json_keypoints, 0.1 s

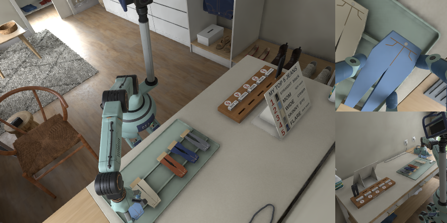R 495 -410 74, 1 0 -100, 8 -100 0, 70, tips 0 -46 147, 37 22 147, -34 21 146. Base. Camera 928 -404 1001, -56 37 -74, 67 72 -15
{"arm": {"points": [494.0, -410.0, 193.6, 491.3, -365.1, 73.7, 498.6, -454.5, 73.6], "thumb": [0.0, -45.6, 146.8], "index": [37.0, 22.2, 146.6], "middle": [-34.0, 20.7, 146.1]}, "base": [0.0, 0.0, 0.000]}

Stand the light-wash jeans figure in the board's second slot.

{"arm": {"points": [489.2, -378.2, 203.3, 490.7, -338.6, 84.0, 498.2, -412.9, 82.9], "thumb": [0.0, -35.4, 145.7], "index": [31.6, 13.7, 145.4], "middle": [-33.0, 15.7, 145.1]}, "base": [0.0, 0.1, 0.000]}
